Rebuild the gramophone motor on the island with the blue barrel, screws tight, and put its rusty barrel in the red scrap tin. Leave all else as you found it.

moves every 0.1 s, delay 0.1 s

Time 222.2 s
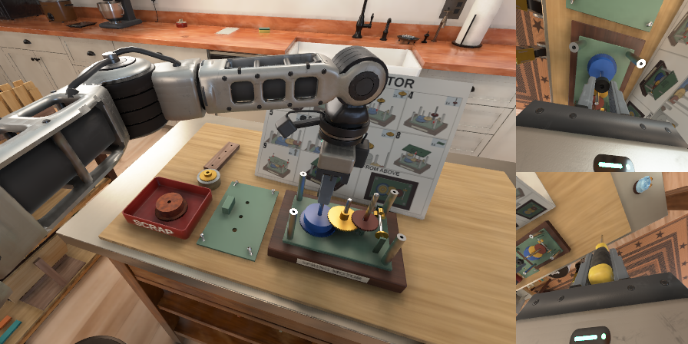C541 R617538284501600501584499446029e626513218 L533585326500600500530500595025e461534320 E518541

hold
L500511500
L500522500
L500527500
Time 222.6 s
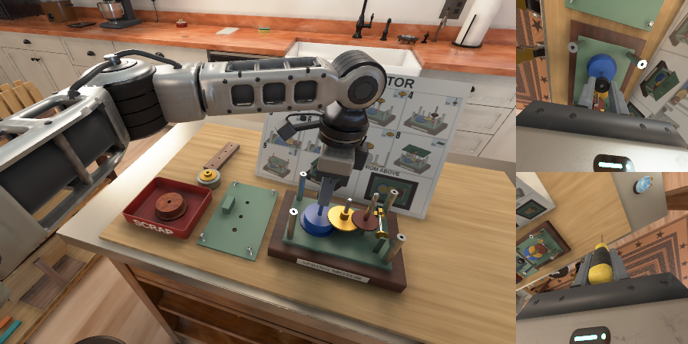C541 R617538284501600501584500446029e626513218 L533588326500600500530500595025e461537320 E518541

L500524500
L499518500
L500510500
L500504500
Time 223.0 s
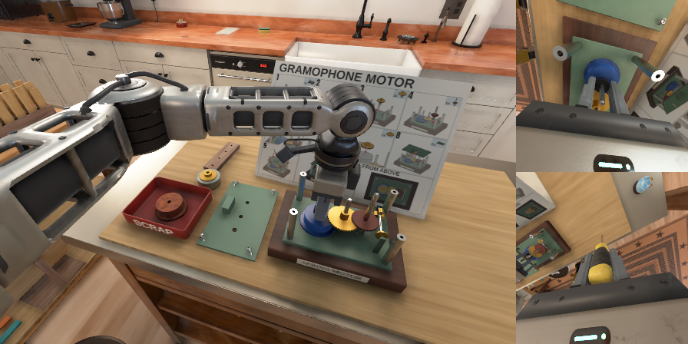C541 R617538284501600501584499446029e626513218 L533597326500600500530500595025e461541320 E518541

hold
hold
L500501500500500500517
hold
hold
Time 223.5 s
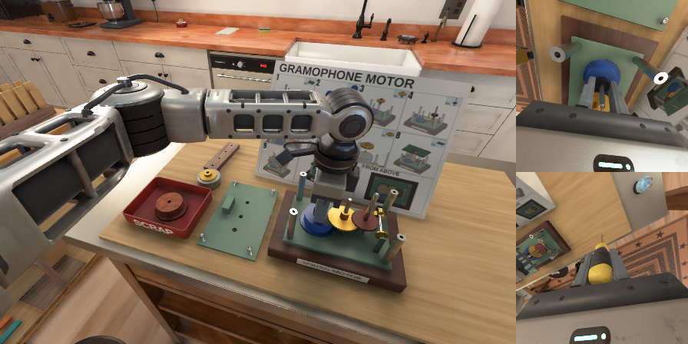C541 R617538284501600501584499446029e626513218 L533598326500600500530500595042e461541320 E518541

hold
L500492500
L500478500
L493467505500503500504e494480502
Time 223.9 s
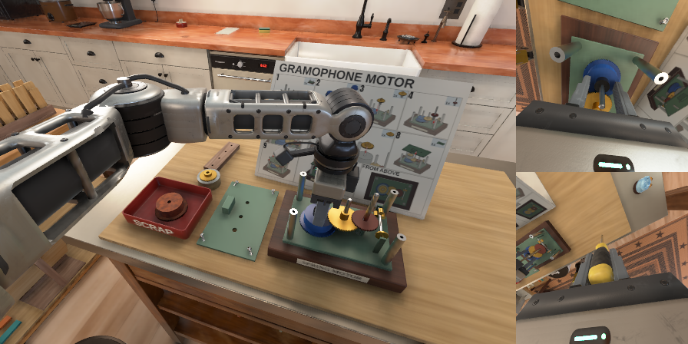C541 R617538284501600501584499446029e626513218 L533595326500600500530500595042e461539320 E518541

L481465512500509500500
L469473519500515500505
L460487525500519500500
L455497528500521500505
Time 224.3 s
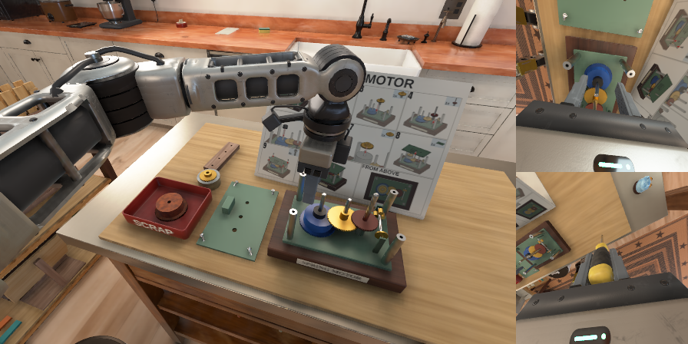C541 R617538284501600501584500446029e626513218 L523583332500600500545500589051e450533321 E518541

L453500529500522500500
L453500529500523501506
L453500529500523501500e467498494
L453501529500522500505e469497494
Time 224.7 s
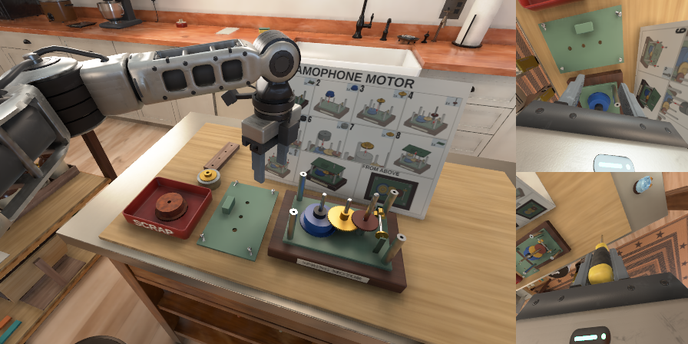C541 R617538284501600501584500446029e626513218 L503583344500600500572500570062e434534319 E518541

L453502529500522500500e470500492
L454506529500522500505e475502492
L455511529500522500500e479504492
L459519526500520500504e483507493
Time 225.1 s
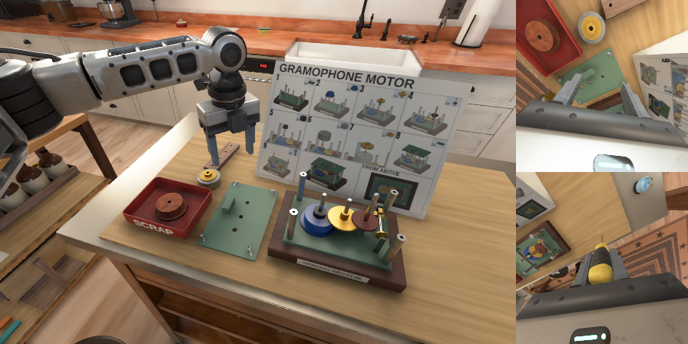C541 R617538284501600501584499446029e626513218 L483584357500600500590500543072e423534316 E518541

L465530522501517501500e487511494
L475536515501512501500
L487535508500506500500
L496525503500502500500
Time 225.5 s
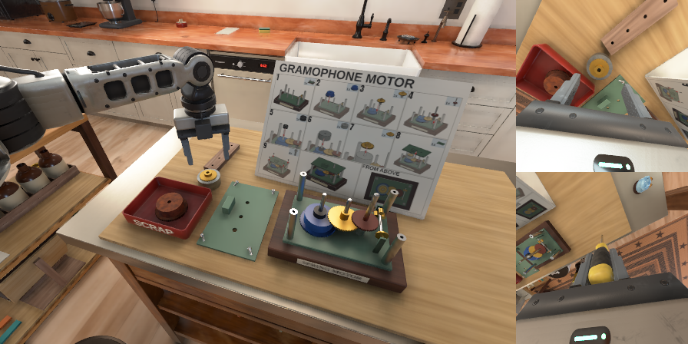C541 R617538284501600501584499446029e626513218 L470599365500600500598500522076e419540314 E518541

L499512501
L500502500
hold
hold
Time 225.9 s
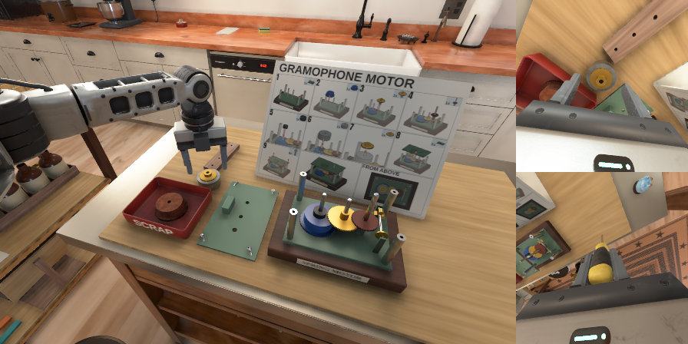C541 R617538284501600501584499446029e626513218 L469602365500600500598500522076e419541314 E518541

L500508500
L499517500
L499524499
L500524499
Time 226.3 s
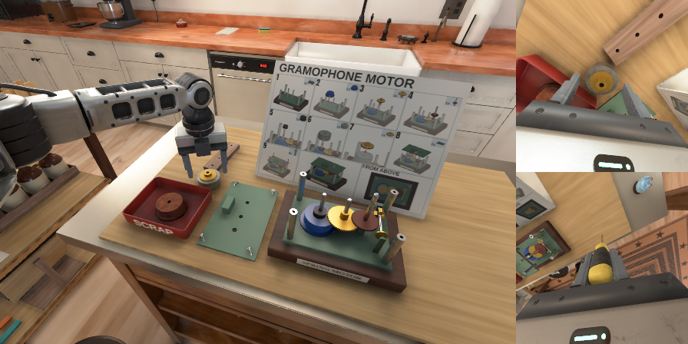C541 R617538284501600501584499446029e626513218 L469608365500600500598500522076e420544314 E518541

L501518500
L500510500
L500504500
hold
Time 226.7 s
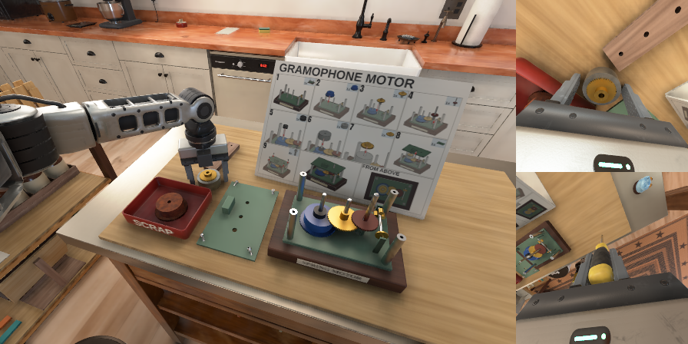C541 R617538284501600501584499446029e626513218 L469613365500600500598500522076e421546314 E518541

L500500500
hold
L500500500500500500460
L500500500500500500460
L500500500500500500460
L500500500500500500490
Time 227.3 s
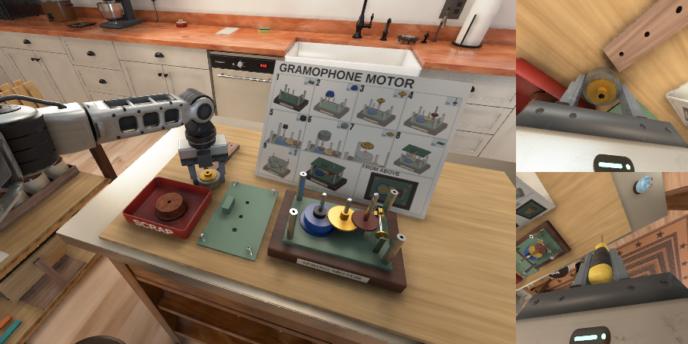C541 R617538284501600501584499446029e626513218 L469613365500600500598500522060e421546314 E518541

L500497500500500500490
L500485500500500500490
L501468499
L506455497500498500500e497479501
L511448494500495500500e500477502
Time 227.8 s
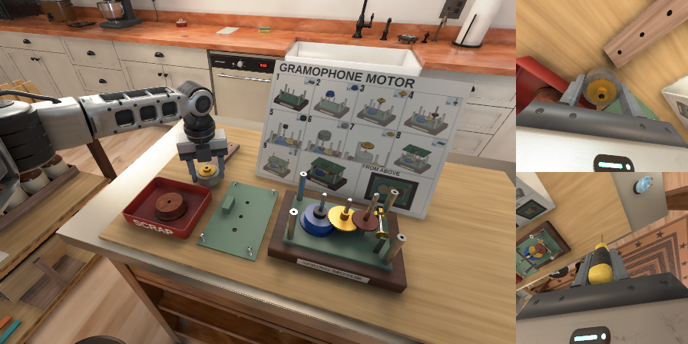C541 R617538284501600501584499446029e626513218 L470605365500600500598500522060e419541314 E518541

L520450488500491500500e504480503
L528457482500487500500e509484504
L536467477500483500500e515488506
L542476474500480500500e520491508
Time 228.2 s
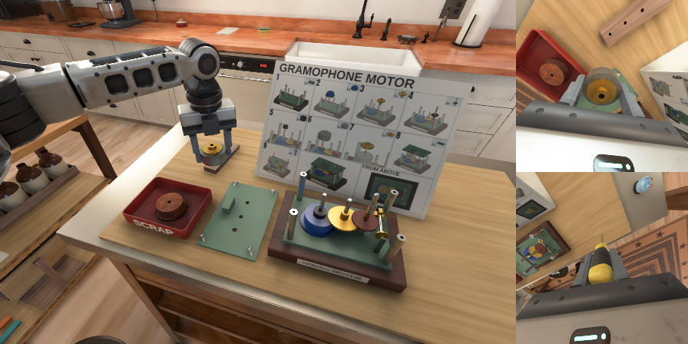C541 R617538284501600501584499446029e626513218 L481584358500600500591500541060e423534316 E518541

L545487472500479500500e524495508
L546493472500478500500e527496508
L547498471499478500500e530498508
L547499471500478499500e533499507
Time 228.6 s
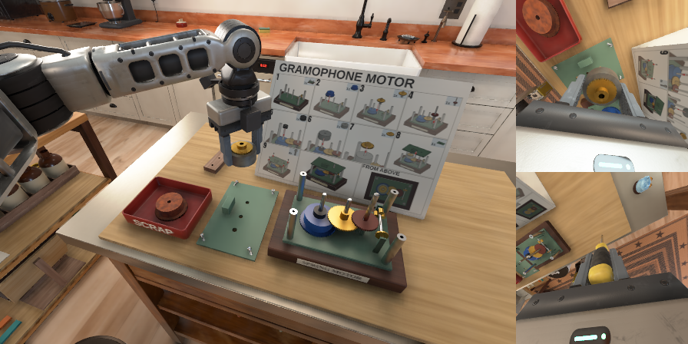C541 R617538284501600501584499446029e626513218 L499580347499600500577500564060e435532319 E518541

L547500471500478499500e534499505
L547499471500478499500
L546499471500478500500
L544499472500479500500
